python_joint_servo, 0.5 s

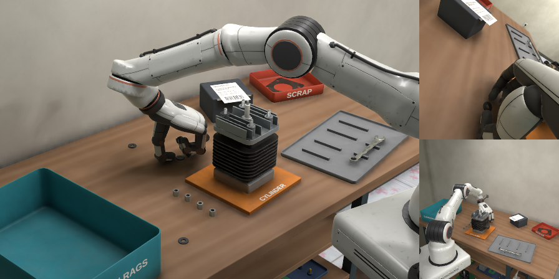R joints -34 65 52 -63 108 102, 671 264 -2, 0 -1 -100, -9 -100 1, 12, tips 25 43 155, 25 91 156, 9 61 105, -14 57 94, -30 56 84. Torso joints 508. Base. Camera -661 964 904, 75 -44 -49, -49 -87 2
arm.servo_j([-0.588, 1.138, 0.904, -1.095, 1.877, 1.772])
arm.gripper.move(0.012)
arm.move_thumb(0.025, 0.043, 0.155)
arm.move_index(0.025, 0.091, 0.156)
arm.move_middle(0.009, 0.061, 0.105)
arm.move_ring(-0.014, 0.057, 0.094)
arm.move_little(-0.030, 0.056, 0.084)
torso.move(0.508)
base.move(0.000, 0.000, 0.000)

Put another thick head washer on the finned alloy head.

arm.gripper.move(0.002)
arm.move_thumb(0.025, 0.049, 0.155)
arm.move_index(0.026, 0.082, 0.157)
